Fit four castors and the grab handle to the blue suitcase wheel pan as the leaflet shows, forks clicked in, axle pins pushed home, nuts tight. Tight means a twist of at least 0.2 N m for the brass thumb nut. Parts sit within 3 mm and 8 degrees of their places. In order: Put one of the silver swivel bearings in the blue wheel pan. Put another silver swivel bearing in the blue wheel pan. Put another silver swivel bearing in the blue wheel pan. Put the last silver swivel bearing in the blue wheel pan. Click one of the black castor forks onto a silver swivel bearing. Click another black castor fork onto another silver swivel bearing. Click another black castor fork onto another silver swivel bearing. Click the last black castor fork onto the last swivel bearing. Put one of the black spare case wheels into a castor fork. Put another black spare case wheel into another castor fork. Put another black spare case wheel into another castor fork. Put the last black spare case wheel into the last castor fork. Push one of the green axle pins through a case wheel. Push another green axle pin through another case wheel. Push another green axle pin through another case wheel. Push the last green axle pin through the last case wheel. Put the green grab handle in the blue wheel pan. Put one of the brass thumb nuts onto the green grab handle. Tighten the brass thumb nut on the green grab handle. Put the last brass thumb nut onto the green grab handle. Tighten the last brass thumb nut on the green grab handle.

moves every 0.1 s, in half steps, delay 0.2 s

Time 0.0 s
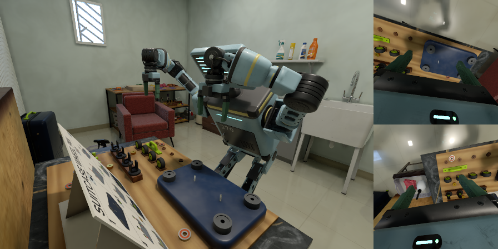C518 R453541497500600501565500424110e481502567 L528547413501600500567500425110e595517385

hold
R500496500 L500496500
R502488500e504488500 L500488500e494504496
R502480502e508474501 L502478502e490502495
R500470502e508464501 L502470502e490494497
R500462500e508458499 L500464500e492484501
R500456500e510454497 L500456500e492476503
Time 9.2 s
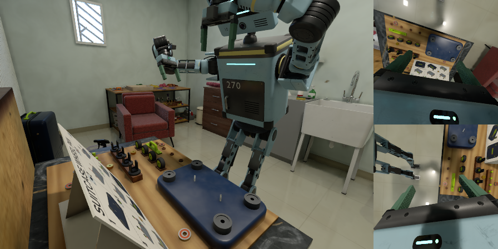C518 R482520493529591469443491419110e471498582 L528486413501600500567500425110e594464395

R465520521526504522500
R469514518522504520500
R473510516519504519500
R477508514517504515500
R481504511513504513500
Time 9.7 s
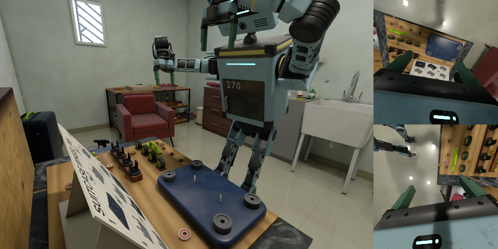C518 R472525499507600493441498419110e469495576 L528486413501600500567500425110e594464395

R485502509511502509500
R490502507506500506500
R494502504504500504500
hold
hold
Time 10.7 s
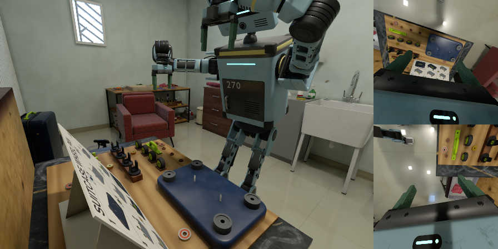C518 R469538496500600501440501420083e468499573 L528486413501600500567500425110e594464395

R501608454498502500470
R501610454
R501612456
R499612460
R499614466
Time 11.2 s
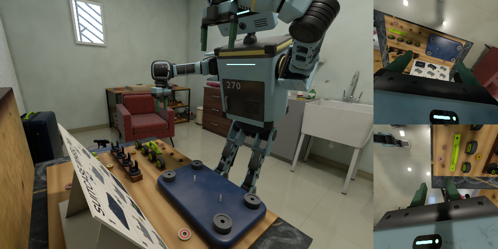C518 R469565485501600500439500421046e468511563 L528486413501600500567500425110e594465395

R500614472
R500610478
R499588486
R500562494
R500536498
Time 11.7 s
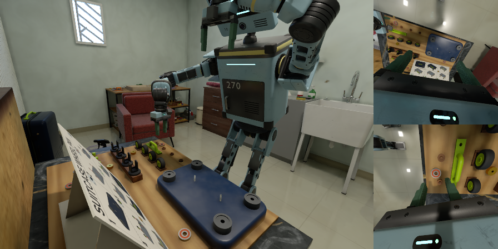C518 R470596478501600500439500420046e471524554 L528486413501600500567500425110e594465395

R500522500e502502494
hold
hold
hold
hold
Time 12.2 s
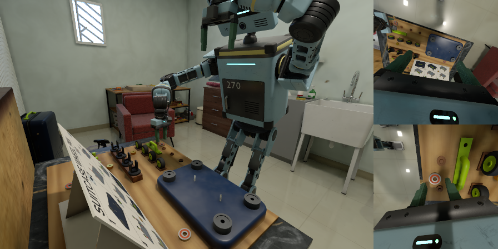C518 R470600478500600500439500420046e472525553 L528486413501600500567500425110e594464395

R502514502502498500500
R504528502
R504532500
R500524500
R500516502
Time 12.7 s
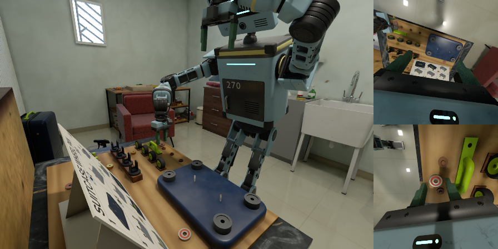C518 R470605478500600501440501420046e473527552 L528486413501600500567500425110e594464395

R500508500
hold
hold
R500500500500500500483
hold
hold
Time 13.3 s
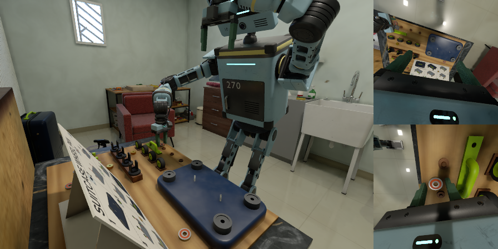C518 R470607478500600501440501420044e473528552 L528486413501600500567500425110e594464395

hold
hold
R500500500500500500495
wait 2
R500478500
R500454500
R500426500
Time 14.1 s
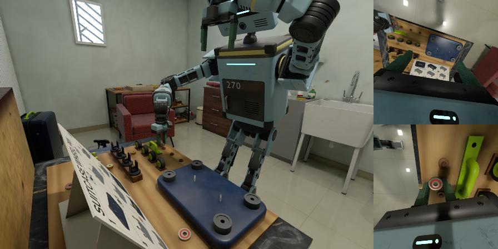C518 R470604478500600500440500420033e473528552 L528486413501600500567500425110e594465395

R500412500
R500420498
R500444500
R500472500
hold
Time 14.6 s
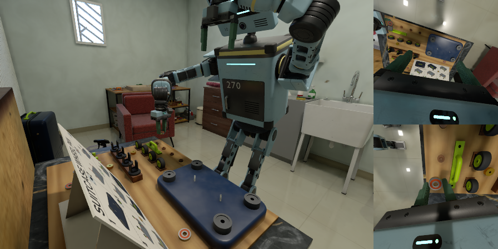C518 R470586478500600501440501420033e470520555 L528486413501600500567500425110e594464395

R500500500
hold
B500500501
B504500507
B511499518
B519499531
B526499544
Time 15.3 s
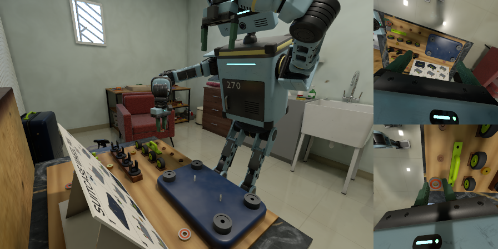C518 R470585476500600500441500419033e467519550 L529486412500600500568500426110e596464394

B532499555
B537499563
B541499569
B543499573
B544499575
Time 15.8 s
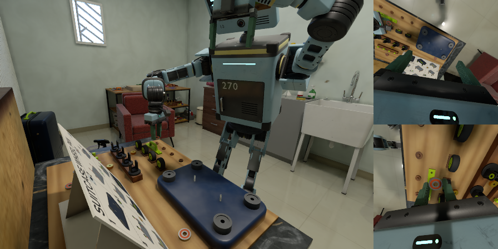C518 R468585435500600501461501408033e450519509 L539486386500600500582500443110e608464383

B543500575
B541500572
B538499566
B534499558
B528499548
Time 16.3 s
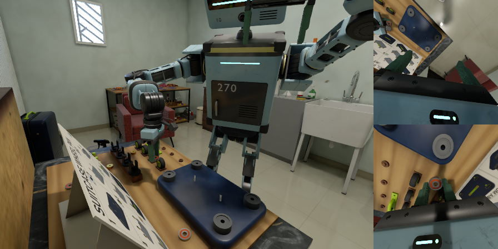C518 R477585390500600501485501401033e441519453 L559486360500600500594500466110e628464375

B522499538
B515499525
R500498504 B507500512
hold
hold
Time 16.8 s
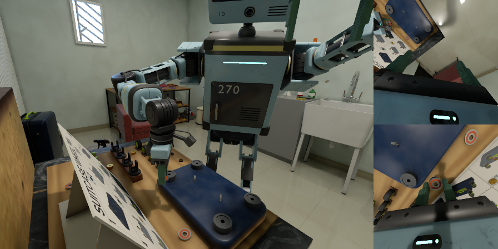C518 R488585365500600501500501400033e442519426 L573486347500600501598500480110e637464372

hold
hold
hold
hold
hold
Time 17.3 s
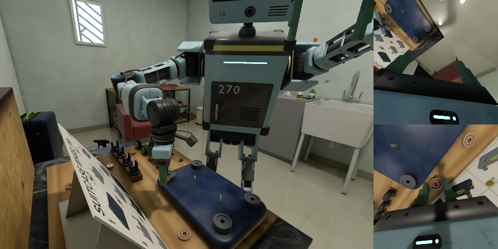C518 R488585366500600501500501400033e442519427 L573486348500600500598500480110e637464373

R519498489
R542498471500502500500
R569496451500506500500
R588494439500508500500
R599492432498508500500
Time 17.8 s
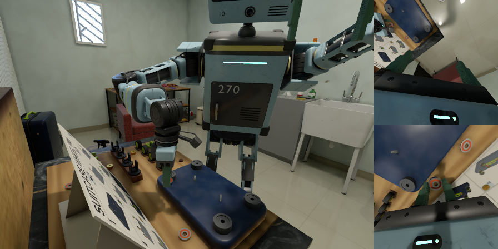C518 R496585360500600501498501400033e449520420 L573486348500600500598500480110e637464373

R601494432498508500500
R599496432498508500500
R594502437498508500500
R571512453498506500500
R544522471
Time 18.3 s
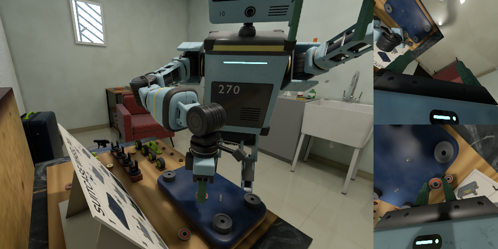C518 R523583341500600500490500401033e475521402 L573486348500600500598500480110e637464373

R517524485
R504518496
R500510500
hold
R500500500
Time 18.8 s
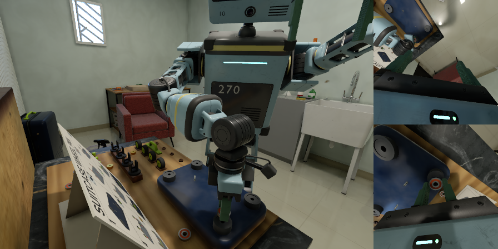C518 R528588337500600500489500401033e484522400 L573486348500600500598500480110e637464373

hold
R498502500
R498512500
R498522498502502500500
R500522498
R500516500
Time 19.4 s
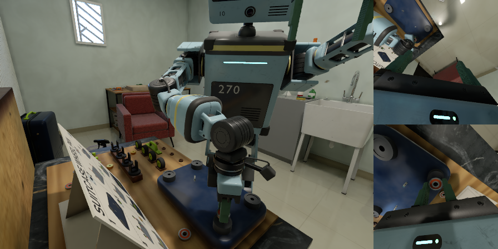C518 R528590337500600500489500401033e485523400 L573486348500600500598500480110e637464373

R500512500
R500506500
R500502500
hold
hold
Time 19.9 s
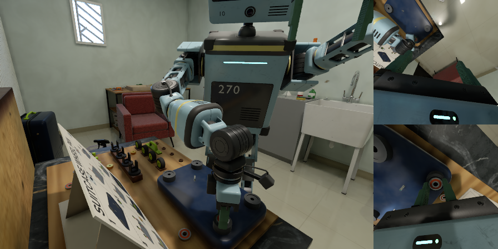C518 R528593337500600500488500401033e486525400 L573486348500600500598500480110e637464373

R500500500500500500513
hold
hold
hold
R498492500
R492478501500498500500
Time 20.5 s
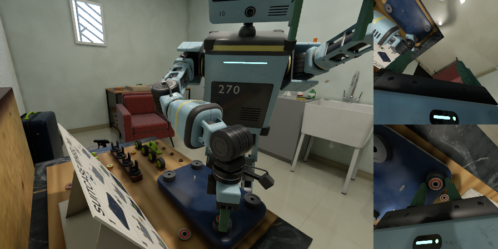C518 R528593337500600500488500401046e486525400 L573486348500600500598500480110e637464373

R470474500500490500500
R438482501500482500500
R414500500500474500500
R402522501500470500500
R418540502500474500500
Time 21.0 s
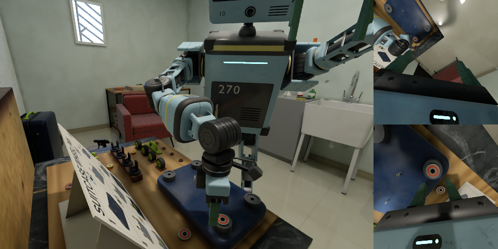C518 R516589337499600500501500400046e476522402 L573486348500600500598500480110e637464373

R452544500500484500500
R482536499500492500500
R494526500
R498514500
hold
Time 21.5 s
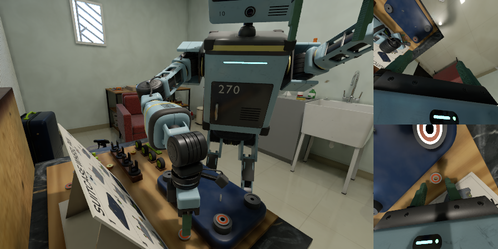C518 R504599337500600500515500401046e472526405 L573486348500600500598500480110e637464373

hold
hold
R502516500
R500530500
R500532500
R500522498
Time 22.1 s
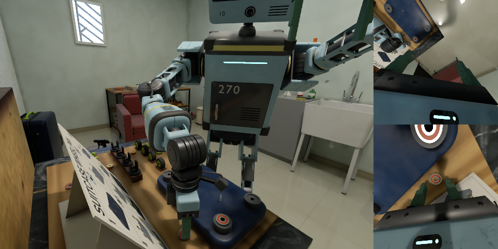C518 R504602337500600500514500401046e474527405 L573486348500600500598500480110e637464373

R500514500
R500508502
R500504500
hold
hold
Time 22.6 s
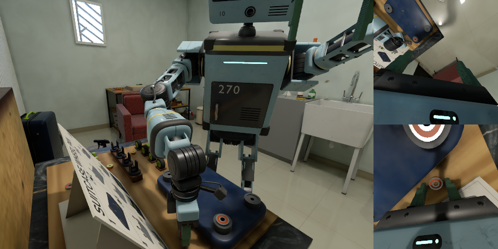C518 R504607337500600500514500401046e475529405 L573486348500600500598500480110e637464373

R500500500500500500483
hold
hold
hold
hold
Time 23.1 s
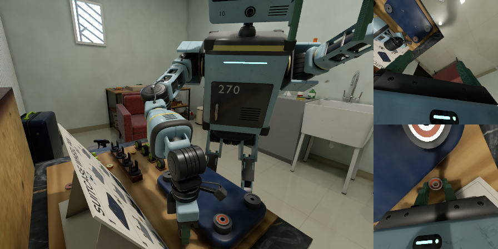C518 R504607337500600500514500401033e476529405 L573486348500600500598500480110e637464373

R500500500500500500495
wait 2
R502478500
R504454500500498500500
R516426503500494500500
R533412508500490500500
R557416516500488500500
R580434526502486500500
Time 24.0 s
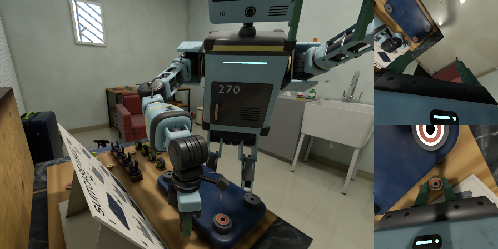C518 R507595338500600500517500402033e471523405 L573486348500600500598500480110e637464373

R597456533502486500500
R603476538500486500500
R604494544500486498500
R602500547500486498500
R602506547502486500500
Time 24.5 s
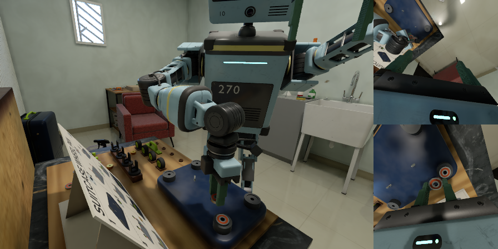C518 R533582347500600500531500405033e477520401 L573486348500600501598500480110e637464373

R596512545500488500500
R573518535500492500500
R544522521
R519522511
R504518504
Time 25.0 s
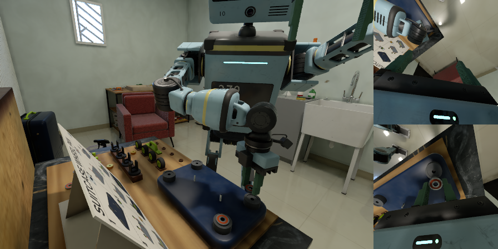C518 R555585357500600500539500408033e489523399 L573486348500600500598500480110e637464373

hold
hold
hold
R500514500
R498526500
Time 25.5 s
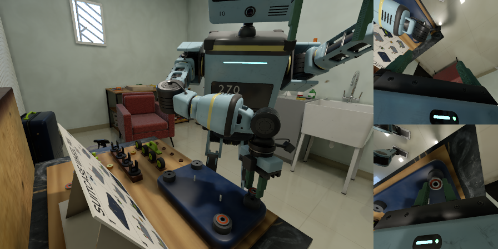C518 R555588358500600500539500408033e490524399 L573486348500600500598500480110e637464373

R498526500
R500518500
R500510500
R500506500
hold
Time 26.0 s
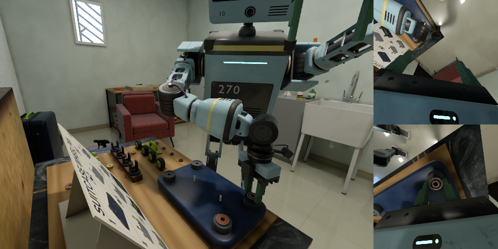C518 R555593358500600500539500408033e491527400 L573486348500600500598500480110e637464373

hold
hold
R500500500500500500513
hold
hold
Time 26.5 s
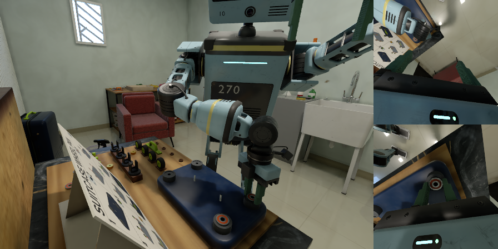C518 R555594358500600500539500408033e491527400 L573486348500600500598500480110e637464373

hold
R496492502
R488478503500502500500
R465468509500512500500
R433460521500526500500
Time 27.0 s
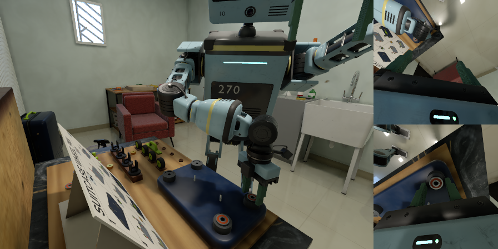C518 R554591358500600500539500408046e489526400 L573486348500600500598500480110e637464373

R408458529500540500500
R394460536500554500500
R391466540500562500500
R391470540502562500500
R389470542502564500500
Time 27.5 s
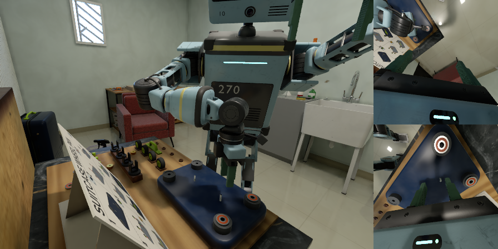C518 R530581367500600499499499400046e464522408 L573486348500600500598500480110e637464373

R389474544502564502500
R391476544500562502500
R389478542500562500500
R389480542502564500500
R389482544502564500500
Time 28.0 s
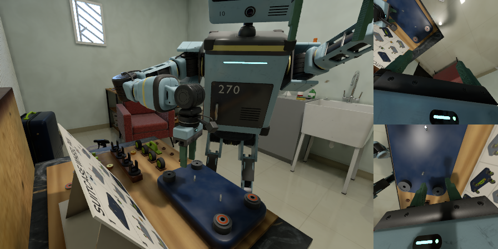C518 R500574378500600499443499418046e440519429 L573486348500600500598500480110e637464373

R387484545500562502500
R387486545500562502500
R387488543502560500500
R387492541500554500500
R387496541500542500500
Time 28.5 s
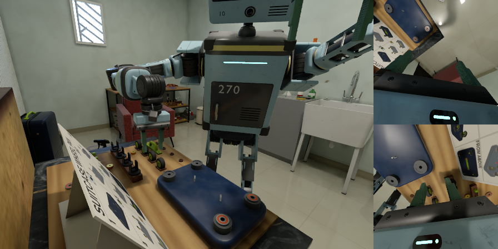C518 R466569391500600500405500469046e426512455 L573486348500600500598500480110e637464373

R387496539500524500500
R384500537500510500500
R384504533
R382510529
R383516523
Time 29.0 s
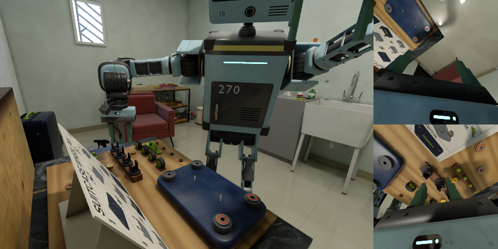C518 R438569401500600500401500486046e422503476 L573486348500600500598500480110e637464373

R385526513
R386536501
R398550482
R415566458e505536431
R443576438
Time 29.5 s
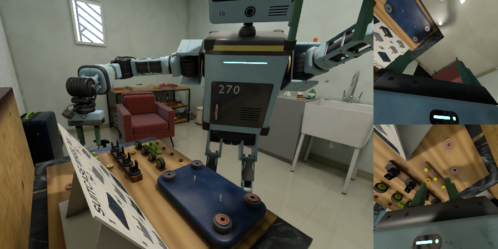C518 R404580401501600500401501485046e422505476 L573486348500600500598500480110e637464373

R470578420500500502500
R492572424
R506558443
R510540467
R505526486
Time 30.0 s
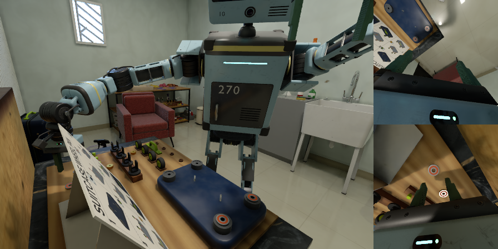C518 R398598385500600501401500485046e428517453 L573486348500600500598500480110e637465373

R502514496
R502506498
hold
hold
hold
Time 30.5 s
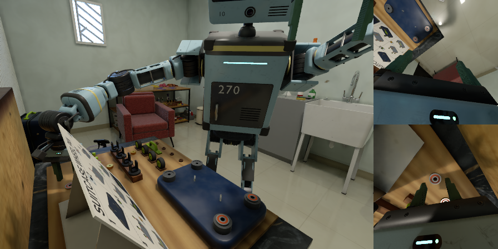C518 R399600384500600500401500485046e429519450 L573486348500600500598500480110e637465373

R502516500
R502530500
R502532500
R500524500
R500516500
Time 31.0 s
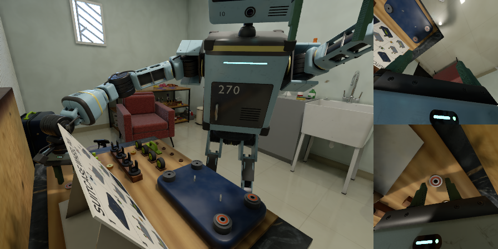C518 R399606384500600500401500485046e431522448 L573486348500600500598500480110e637465372

R500508500
hold
hold
R500500500500500500483
hold
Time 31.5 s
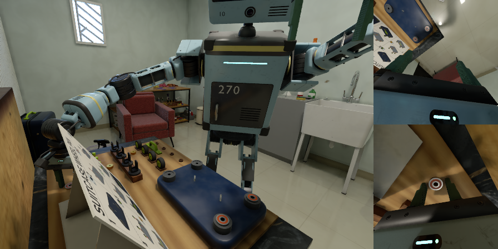C518 R399607384500600500401500485046e431523448 L573486348500600500598500480110e637465373

hold
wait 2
R500500500500502500495
hold
R500500500500500500500
hold
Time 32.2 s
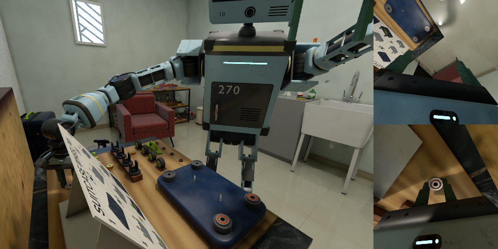C518 R399607384500600500401500486032e431523448 L573486348500600500598500480110e637465373

R500498502
R498488504
R495478512
R491468539
R491460567
R506452582
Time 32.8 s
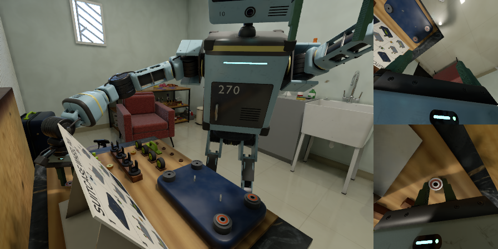C518 R398603388500600500401500486032e428520453 L573486348500600501598500480110e637465373

R530446582
R561444568
R588446548
R604456524502498500500
R611464506
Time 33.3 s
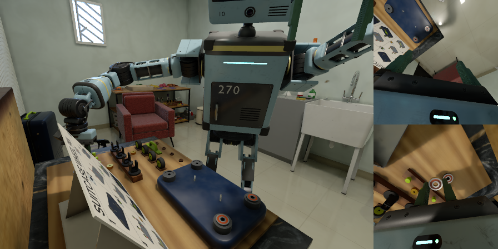C518 R407590406500600500401499486032e422506478 L573486348500600500598500480110e637465373

R614472492502490498500
R615478481500480498500
R616484475500476498500
R614486471500474500500
R614490467500472500500e507528437
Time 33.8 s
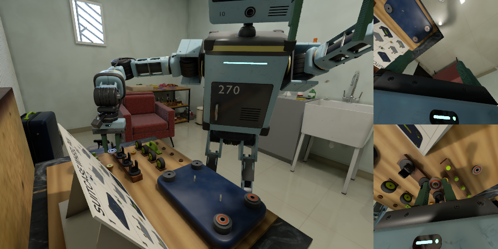C518 R437582405500600500403500476032e422506477 L573486348500600500598500480110e637465372

R612496464502472498500e511530427
R613500461502472498500
R611506462500472500500
R609512460498472500500
R601520462500476498500
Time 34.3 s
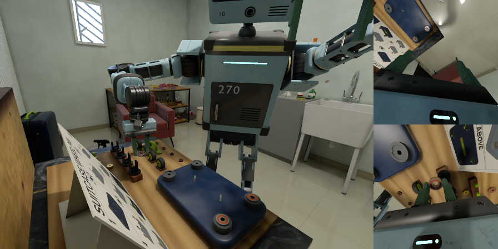C518 R468580396500600501413500451032e426515457 L573486348501600500598500480110e637465372

R578526470500484498500
R551530480500492500500
R523526492
R506518498
R498510500
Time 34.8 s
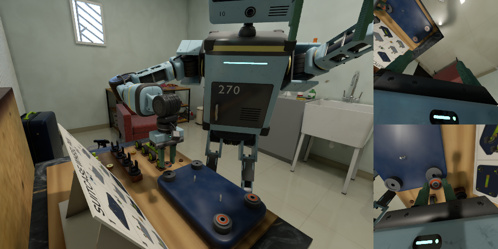C518 R490587388500600501422500438032e435525442 L573486348500600500598500480110e637465373

hold
R500500500
hold
R500500500
R500512500
R500524500
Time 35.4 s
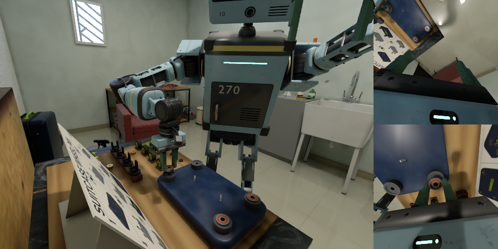C518 R489588388500600500421500438032e435525442 L573486348500600500598500480110e637465373

R500524500
R500518500
R500512500
R500506500
R500502500
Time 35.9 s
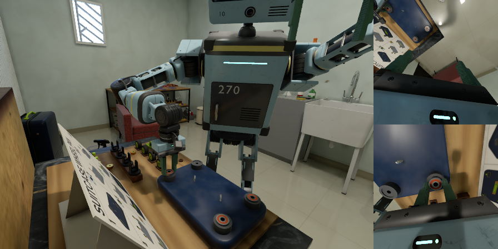C518 R489593388500600500421500438032e435527442 L573486348500600500598500480110e637465372

hold
hold
R500500500500500500513
hold
hold
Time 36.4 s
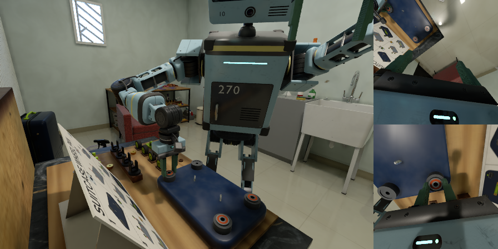C518 R489594388500600500421500438040e435527442 L573486348500600500598500480110e637465373

hold
R500498500
R494484502
R482466505
R457446511500506500500e472458528
R429432517500510500500
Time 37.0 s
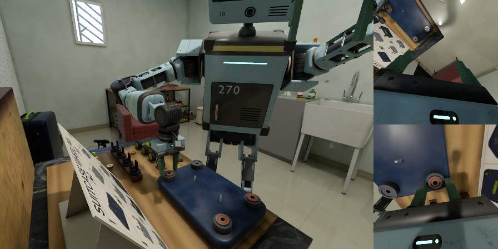C518 R487589389500600500421500439045e434525444 L573486348500600500598500480110e637465373

R405430521500514500500
R395440524502516500500
R390450524500518500500
R386460525500518500500
R380470525500518500500
